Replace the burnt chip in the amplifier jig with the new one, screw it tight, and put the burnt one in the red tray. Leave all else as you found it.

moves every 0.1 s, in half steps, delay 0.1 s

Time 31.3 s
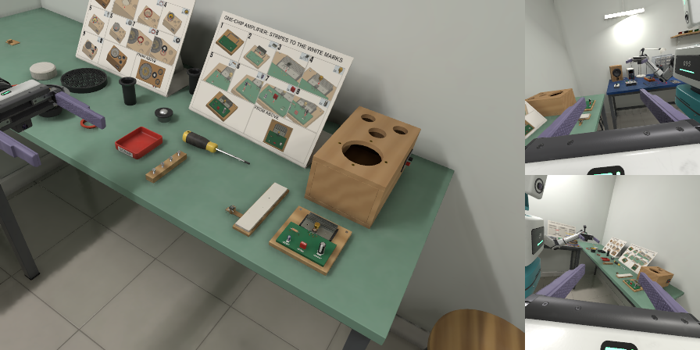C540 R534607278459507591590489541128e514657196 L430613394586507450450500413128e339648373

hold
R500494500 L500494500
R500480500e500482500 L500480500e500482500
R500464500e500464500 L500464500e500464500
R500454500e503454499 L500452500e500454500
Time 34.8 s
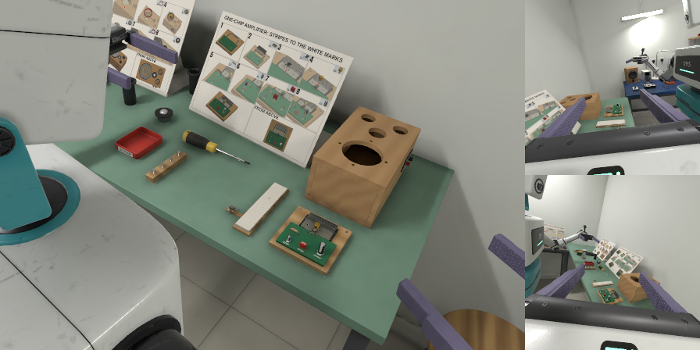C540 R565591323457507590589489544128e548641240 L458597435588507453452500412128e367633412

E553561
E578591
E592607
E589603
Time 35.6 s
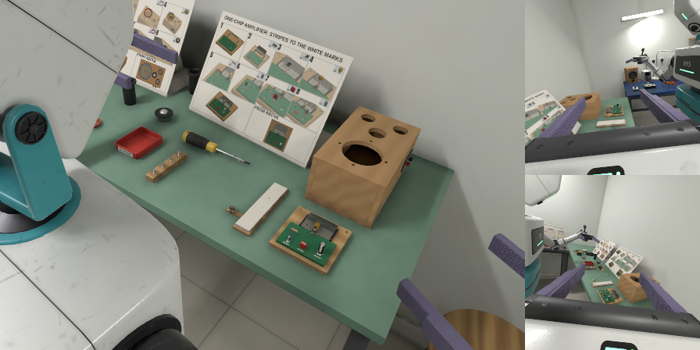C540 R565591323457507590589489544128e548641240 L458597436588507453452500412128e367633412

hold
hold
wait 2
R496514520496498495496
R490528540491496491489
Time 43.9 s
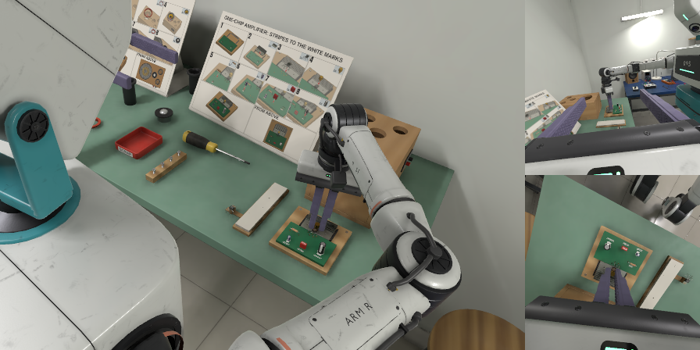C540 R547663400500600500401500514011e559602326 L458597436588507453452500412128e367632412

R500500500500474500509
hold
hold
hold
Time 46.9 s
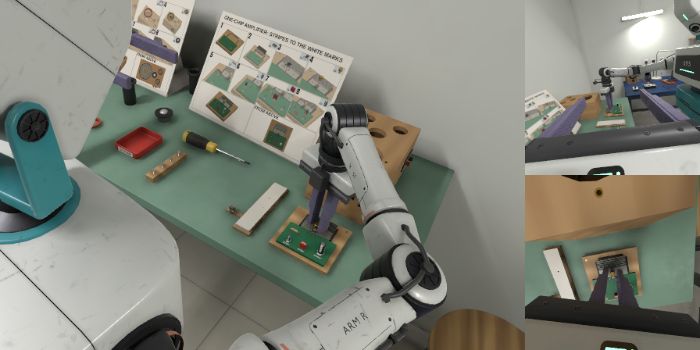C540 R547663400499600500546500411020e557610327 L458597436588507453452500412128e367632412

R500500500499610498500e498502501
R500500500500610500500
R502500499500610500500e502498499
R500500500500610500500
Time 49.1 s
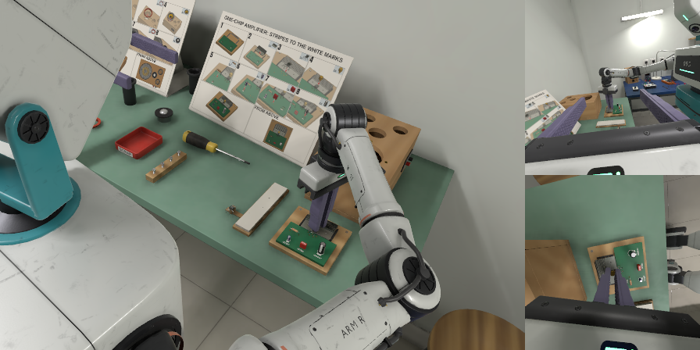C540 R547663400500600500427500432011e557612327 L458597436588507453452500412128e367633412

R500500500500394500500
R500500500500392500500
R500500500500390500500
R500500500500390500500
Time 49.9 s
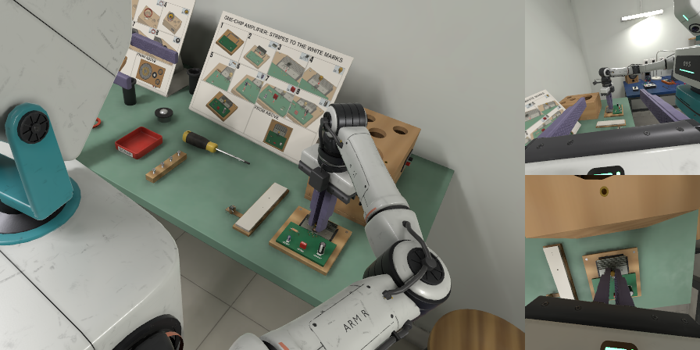C540 R547663400500600500579500439011e558607327 L458597436588507453452500412128e367633412

R500500500500390500500
R501500502500390500500
R501500502500392500500
R498500501500392500500
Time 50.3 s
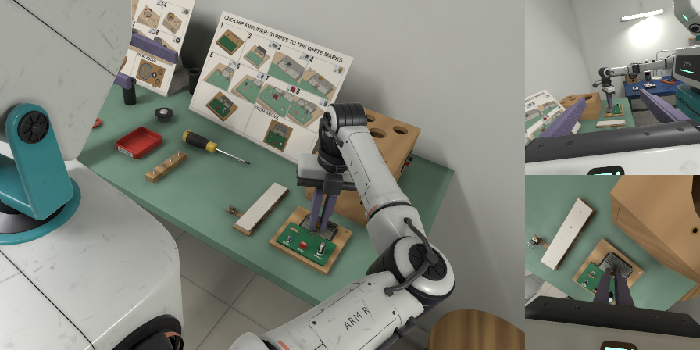C540 R547663400500600500599500517011e559605327 L458597436588507453452500412128e367633412

R498500501500390500500
R500500500500390500500
R500500500501390502500
R500500500501390502500
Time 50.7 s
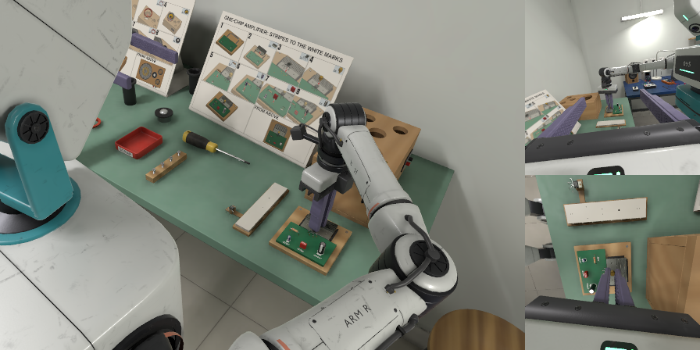C540 R547663400500600500562500578011e559604327 L458597436588507453452500412128e367633412

R500500500500390500500
R500500500499392498500
R500500500500392500500
R498500501500390500500
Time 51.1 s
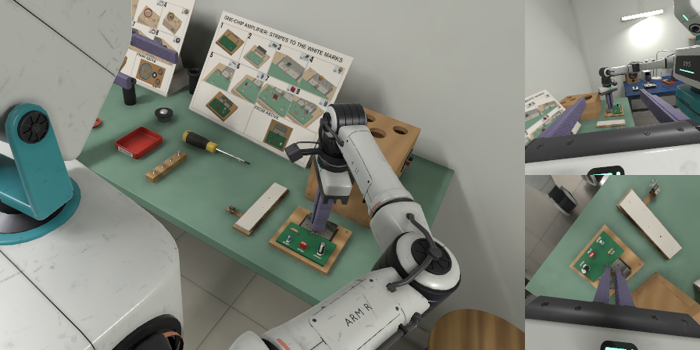C540 R547663400500600500485500599011e559603326 L458597436588507453452500412128e367633412

R500500500500390500500
R500500500500390500500
R500500500500392500500
R500500500500396500500
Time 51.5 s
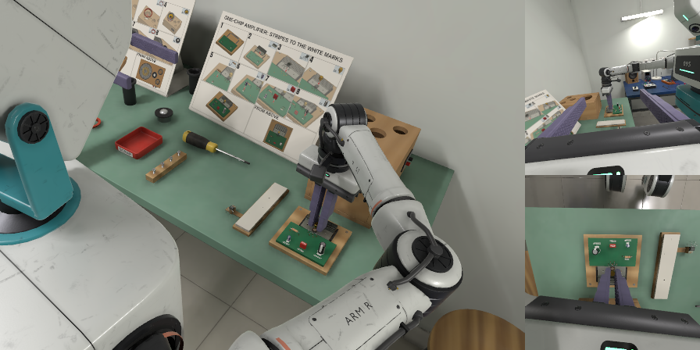C540 R547663400500600500412500547011e560601326 L458597436588507453452500412128e367633412

R500500500500418500500
R500500500500446500514
R500500500500472500509
hold
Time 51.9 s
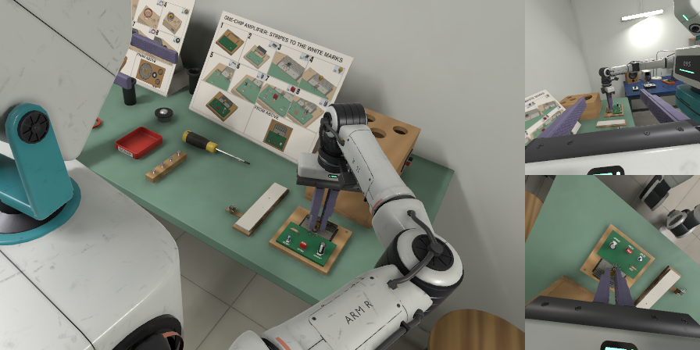C540 R547663400500600500400500504023e560601326 L458597436588507453452500412128e367633412

hold
hold
hold
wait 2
R500500500500528500500
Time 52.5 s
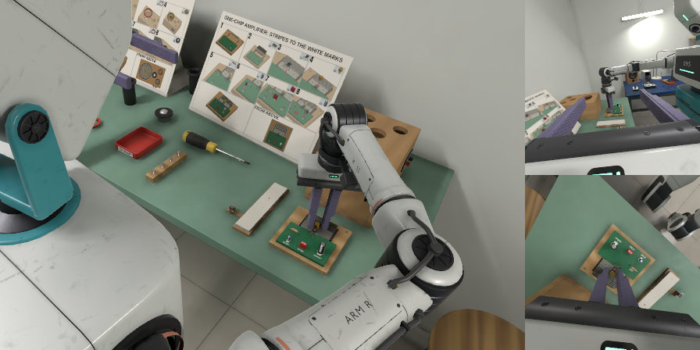C540 R547663400500600500400500503020e560601326 L458597436588507453452500412128e367633412

R500500500500558500500
R500500500500584500500
R500500500500600500500
R500500500500608500500e498512501
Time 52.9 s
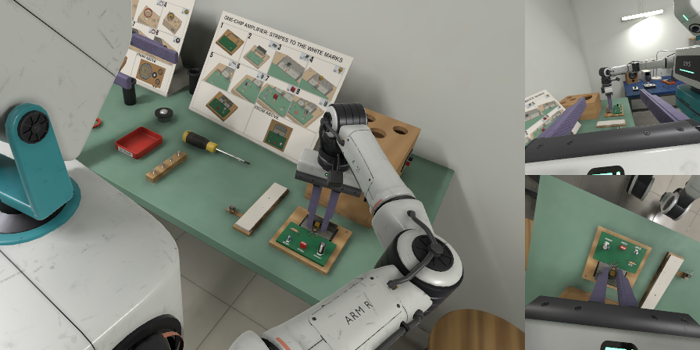C540 R547663400500600500413500550020e560601326 L458597436588507453452500412128e367633412

R500500500500608500500
R500502500500608500500
R500500500500610500500
R500500500500610500500
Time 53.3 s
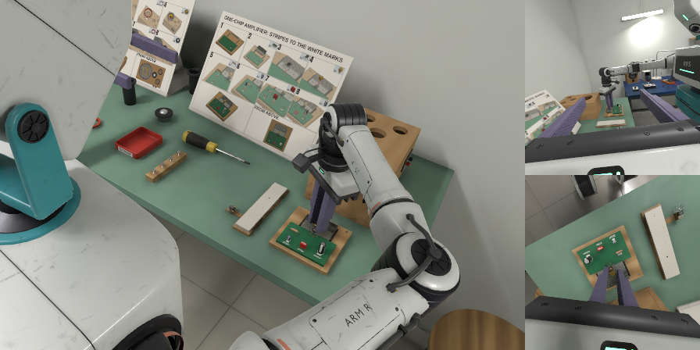C540 R547663400500600500467500595020e559603326 L458597436588507453452500412128e367633412

R500500500500610500500
R500500500500610500500
R500500500500608500500
R500500500500608500500
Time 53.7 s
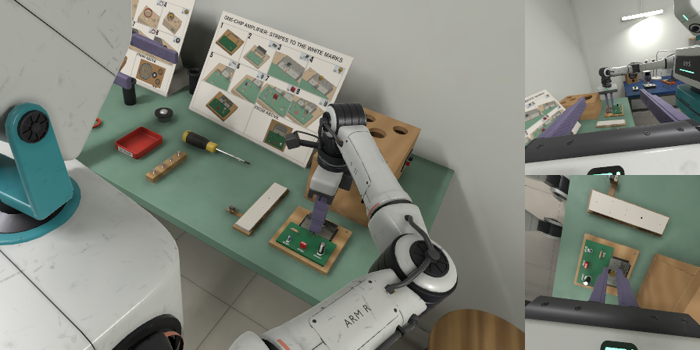C540 R547663400500600500557500582020e559604327 L458597436588507453452500412128e367633412

R500500500500610500500
R500500500500610500500
R500500500500610500500
R500500500500610500500
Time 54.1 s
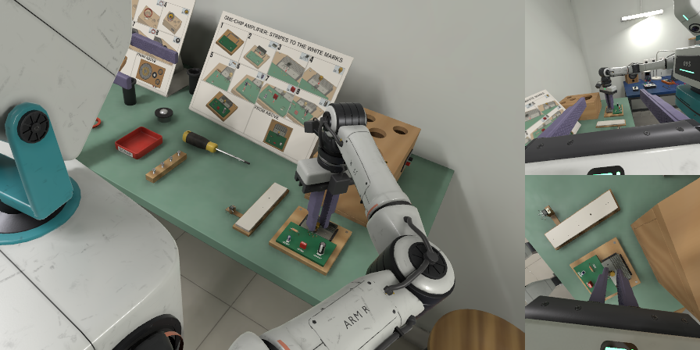C540 R547663400500600500597500524020e559605327 L458597436588507453452500412128e367633412

R500500500500608500500
R500500500500608500500
R500500500500610500500
R500500500499610498500
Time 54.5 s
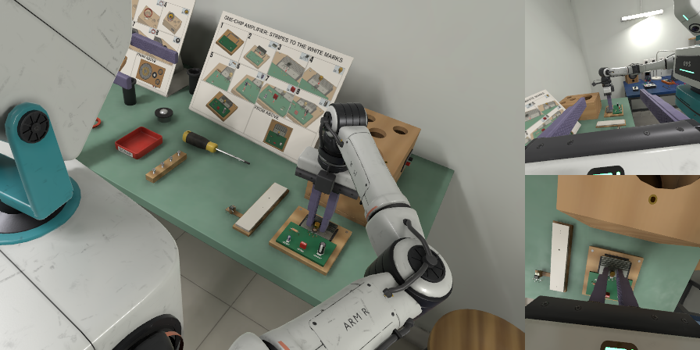C540 R547663400499600500577500436020e558607327 L458597436588507453452500412128e367633412

R500500500499608498500
R500500500500608500500
R500500500500610500500e496518500
R500500500500610500500
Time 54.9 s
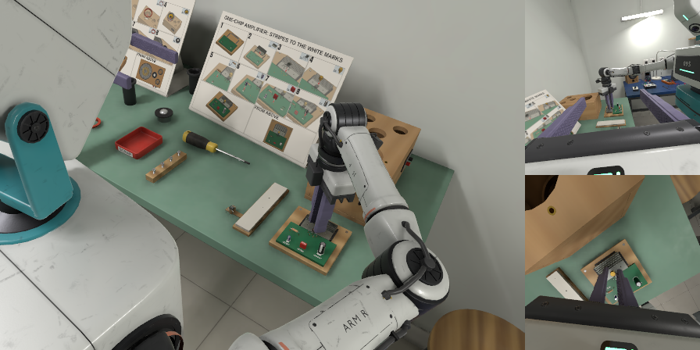C540 R547663400500600500506500400020e558609327 L458597436588507453452500412128e367632412

R498500501500608500500
R500500500500608500500
R500500500500604500500
R500500500500582500500
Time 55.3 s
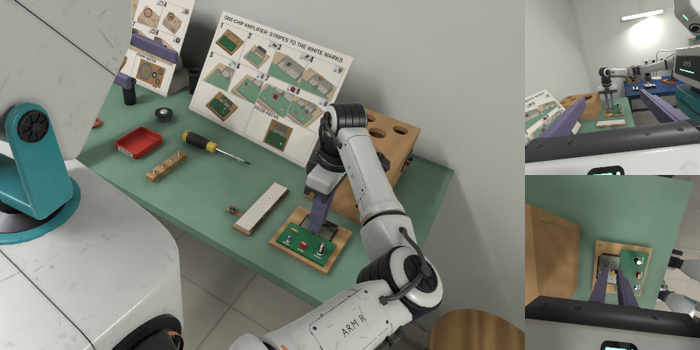C540 R547663400500600500438500421020e557611327 L458597436588507453452500412128e367632412

R500500500500554500500
R500500500500528500500
hold
hold
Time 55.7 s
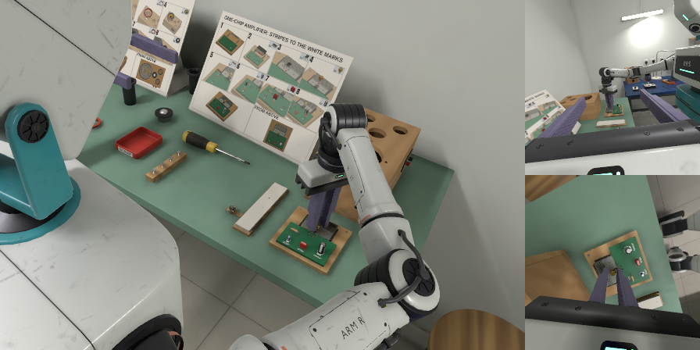C540 R547663400500600501410500456020e557612327 L458597436588507453452500412128e367632412

R500500500500500500480
hold
hold
hold
hold
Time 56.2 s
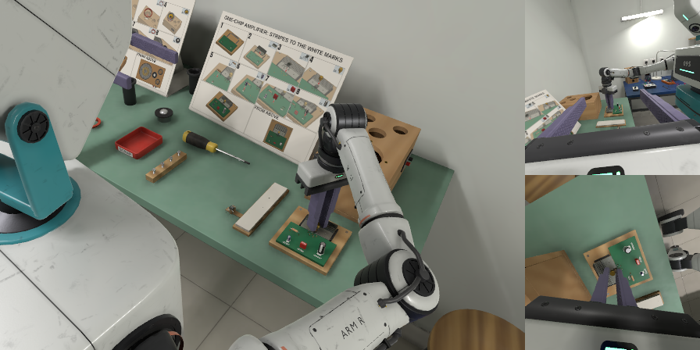C540 R547663400500600501410500457011e557612327 L458597436588507453452500412128e367633412

hold
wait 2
R502500499500472500500
R502500499499440498500
R500500500499416498500
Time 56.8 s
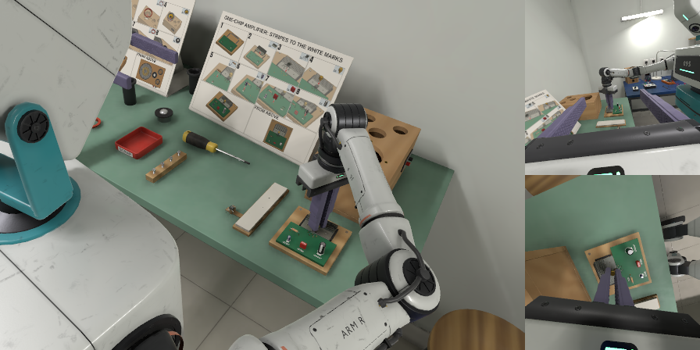C540 R547663400500600500422500438010e557611327 L458597436588507453452500412128e367633412

R500500500500400500500
R500500500500392500500
R500500500500392500500
R500500500500392500500
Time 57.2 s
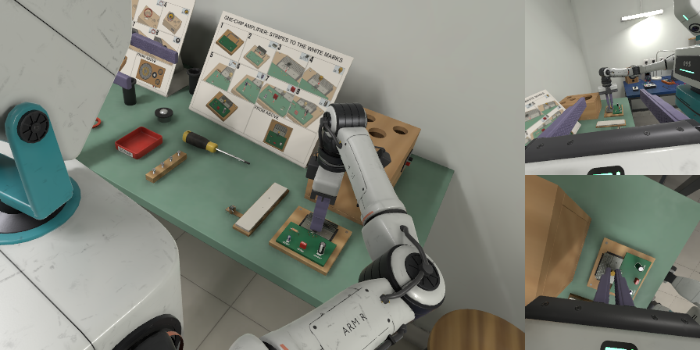C540 R547663400500600500478500402010e558610327 L458597436588507453452500412128e367632412

R500500500500390500500
R500500500500390500500
R500500500500390500500
R501500502500390500500
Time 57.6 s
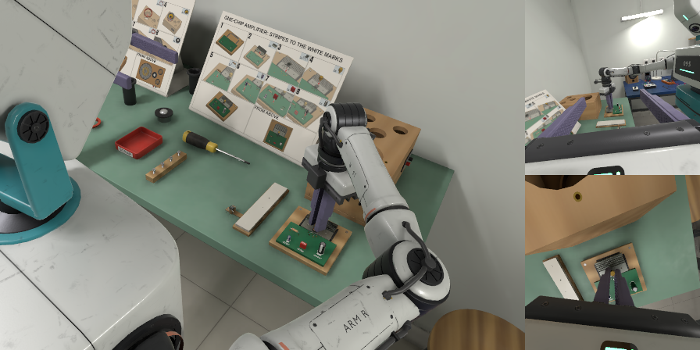C540 R547663400500600500557500418010e558607327 L458597436588507453452500412128e367633412

R501500502500390500500
R501500502500392500500
R500500500500392500500
R500500500501390502500
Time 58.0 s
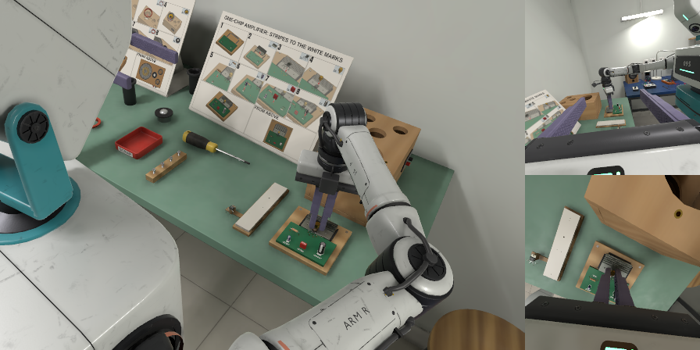C540 R547663400500600499599500486010e558606327 L458597436588507453452500412128e367633412

R498500501501390502500
R498500501500390500500
R498500501500390500500
R498500501500390500500
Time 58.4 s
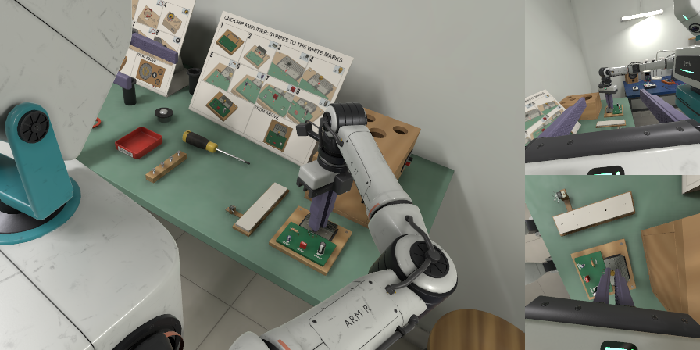C540 R547663400500600500570500572010e559604327 L458597436588507453452500412128e367632412

R498500501500390500500
R498500501500390500500
R498500501498392501500
R498500501498392501500
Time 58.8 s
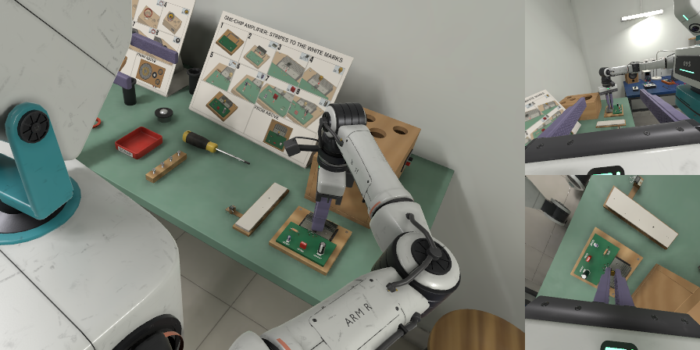C540 R547663400501600500504500600010e559603326 L458597436588507453452500412128e367633412

R498500501501390502500
R499500498501390502500
R499500498500390500500
R500500500499390498500
